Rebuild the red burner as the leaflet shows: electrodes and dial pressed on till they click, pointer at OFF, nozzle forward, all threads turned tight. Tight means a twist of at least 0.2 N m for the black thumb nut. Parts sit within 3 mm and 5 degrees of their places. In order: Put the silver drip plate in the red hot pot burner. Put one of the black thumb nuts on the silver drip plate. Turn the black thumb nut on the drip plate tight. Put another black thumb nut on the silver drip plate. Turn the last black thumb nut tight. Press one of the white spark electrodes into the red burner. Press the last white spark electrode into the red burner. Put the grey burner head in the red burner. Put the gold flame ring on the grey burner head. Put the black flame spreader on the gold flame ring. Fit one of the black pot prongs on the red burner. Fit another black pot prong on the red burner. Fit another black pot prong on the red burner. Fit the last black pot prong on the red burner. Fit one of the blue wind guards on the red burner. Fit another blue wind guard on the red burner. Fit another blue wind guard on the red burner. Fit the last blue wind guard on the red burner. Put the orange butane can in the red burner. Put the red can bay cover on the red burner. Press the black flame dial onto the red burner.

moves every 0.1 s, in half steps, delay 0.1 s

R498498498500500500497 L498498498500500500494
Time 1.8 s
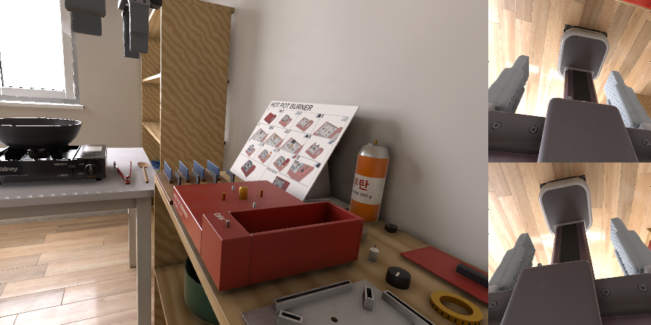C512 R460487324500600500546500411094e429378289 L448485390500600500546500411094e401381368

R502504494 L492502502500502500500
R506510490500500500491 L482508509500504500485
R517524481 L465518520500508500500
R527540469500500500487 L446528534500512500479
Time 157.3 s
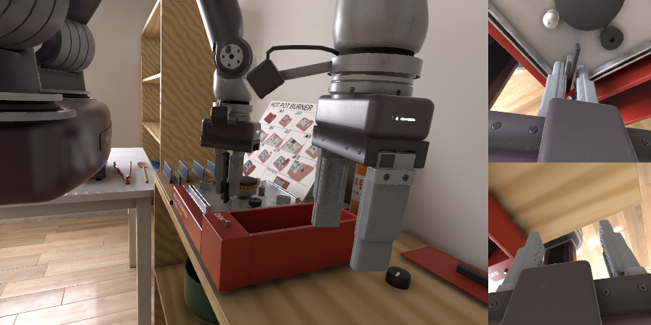C512 R524534310499600500516500401069e483420310 L495544374500600498593499464015e461426383

L489448514500494500500
L470468539500482500500e475470523
L453496568500468502503e484480535
L442512583500462502500e488486545
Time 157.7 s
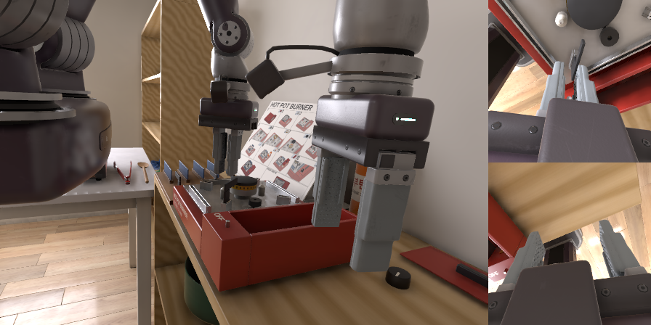C512 R524534310499600500516500401069e483420310 L492536378500600498596499470015e455420386

Re490506500 L436518591502458500500e488492549
L434518593502456500500e488496553
L434518593502456500503e487500557
L434518593504456502500e489504562
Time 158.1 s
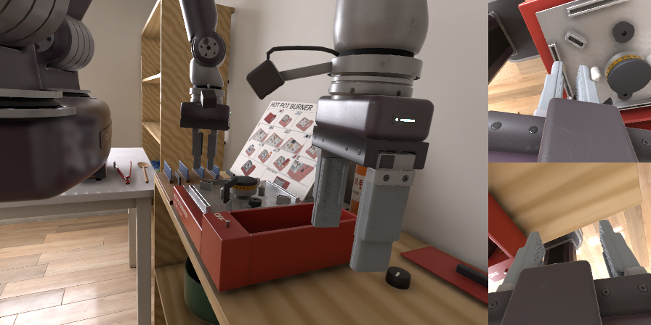C512 R524534310499600500516500401069e482421310 L480539397500600498600500501018e452418397

L434520591504458502500e489508564
L440522581502462500500e491512562
L451522566502468500500e496514554
L470522541504482502500
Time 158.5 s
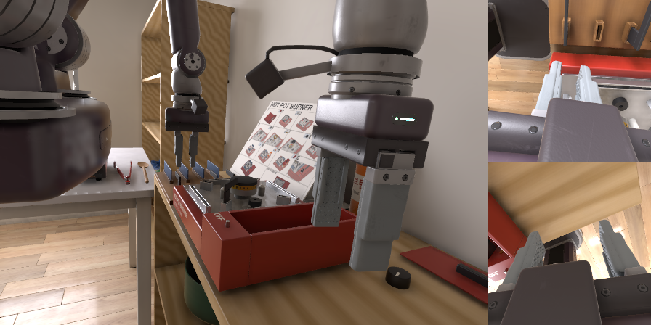C512 R524534310499600500516500401069e482421310 L466544417500600498595500532021e449419411

L485524515504492502500
L494516504
hold
hold
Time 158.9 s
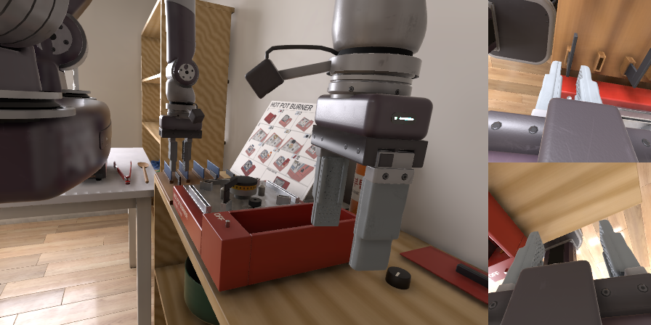C512 R524534310499600500516500401069e482421310 L463548422500600500591501540021e451422417

hold
L498512500
Re502500500 L500524498e510524506
L500532498500500498500
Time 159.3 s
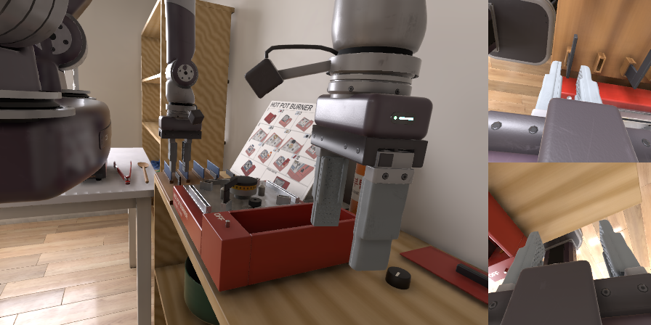C512 R524534310499600500516500401069e482421310 L462549422499600500592501540021e452423417

L498532498
L498524500
L498512500498500500479
Le478508491
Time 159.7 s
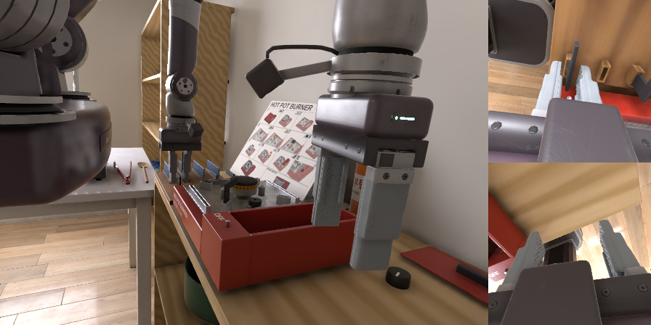C512 R524534310499600500516500401069e482421310 L463556422500600500591500540021e456429419

L498500500
Le472504489
L498498500e471502487
L498488500
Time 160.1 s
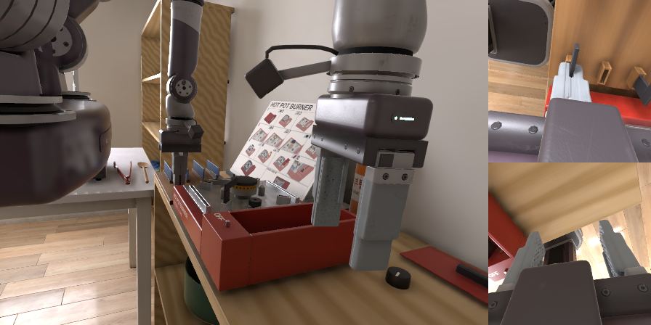C512 R524534310499600500516500401069e482421310 L463557422500600500592500540003e457430420

L498474500
L498460500
L500454498500506498500
L504460492498522500500
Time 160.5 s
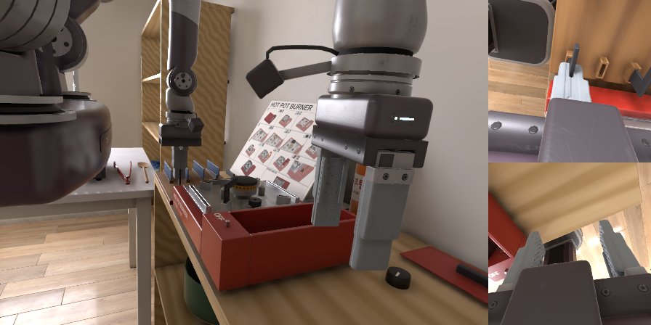C512 R524534310499600500516500401069e482421310 L463551422500600500591500540003e455425418

L511468488498540500500
L517476483498560500500
L521480477498576500500
L525482475500584498500
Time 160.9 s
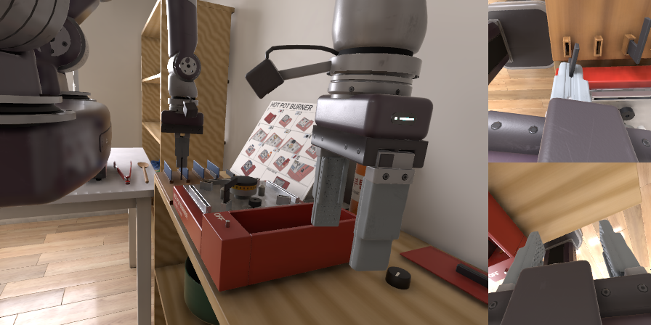C512 R524534310499600500516500401069e482421310 L465544419500600500599500512003e452419414

L525482473500588498500
L525480473500588500500
L525480473498588500500
L525482473498590500500
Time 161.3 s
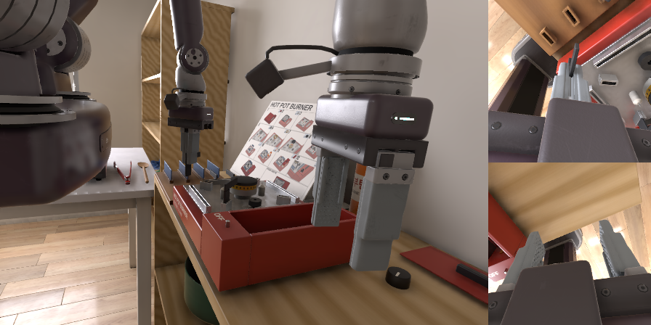C512 R524534310499600500516500401069e482421310 L471540414500600500585500448003e451417408

L525482475500590498500
L525482475500590498500
L525482473500588500500
L523482475500586500500
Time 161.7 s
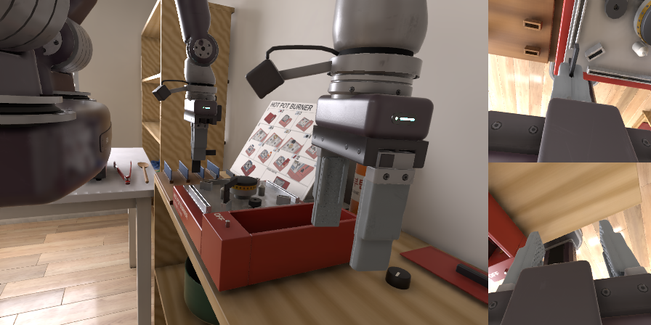C512 R524534310499600500516500401069e482421310 L477537408500600500533500406003e450415403

L521486477498580500500
L517496481498564500500
L511508486500546498500
L504518494500524498500
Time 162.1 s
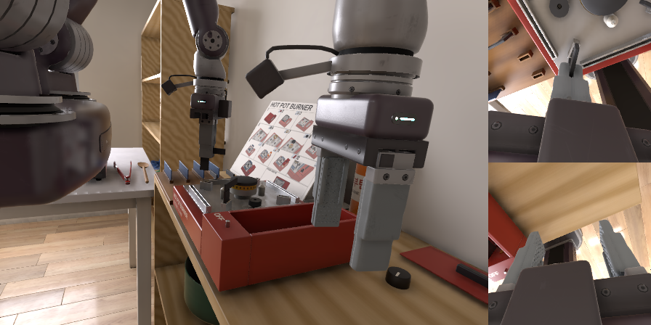C512 R524534310499600500516500401069e482421310 L482534403500600500475500403003e450415400

L500522498500508500500
L498514500
hold
hold
